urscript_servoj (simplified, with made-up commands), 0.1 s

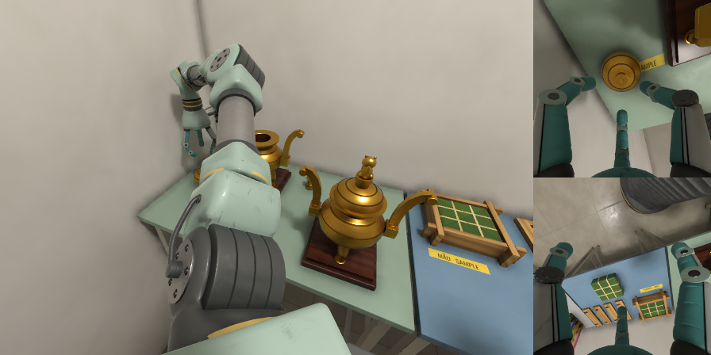R joints 117 17 -86 89 -108 126 122, 452 -32 287, 0 0 -100, 0 100 0, 142, tips 0 -82 147, 71 41 147, -71 41 147. L joints 144 62 75 57 -103 -91 59, 20 809 129, 0 -1 -100, 86 -51 0, 64, tips 0 37 147, 43 -25 147, -28 -16 147. Torso joints 249. Base. Head 74 37. Camera 48 87 519, 22 77 -60, 96 -28 0
right: servoj([2.0407, 0.2890, -1.5028, 1.5600, -1.8913, 2.2009, 2.1284])
right: rq_move(0)
right: set_thumb([0.000, -0.082, 0.147])
right: set_index([0.071, 0.041, 0.147])
right: set_middle([-0.071, 0.041, 0.147])
left: servoj([2.5186, 1.0784, 1.3126, 0.9917, -1.7916, -1.5857, 1.0350])
left: rq_move(141)
left: set_thumb([0.000, 0.037, 0.147])
left: set_index([0.043, -0.025, 0.147])
left: set_middle([-0.028, -0.016, 0.147])
set_torso([0.249])
set_base([0.000, 0.000, 0.0000])
set_head([1.2839, 0.6419])

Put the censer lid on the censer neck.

right: servoj([2.0410, 0.2902, -1.5021, 1.5623, -1.8912, 2.2009, 2.1299])
left: servoj([2.4474, 1.1108, 1.3908, 1.0249, -1.7894, -1.5032, 1.0105])
left: rq_move(184)
left: set_thumb([0.000, 0.027, 0.144])
left: set_index([0.024, -0.014, 0.144])
left: set_middle([-0.012, -0.007, 0.141])
set_base([0.000, 0.000, 0.0002])
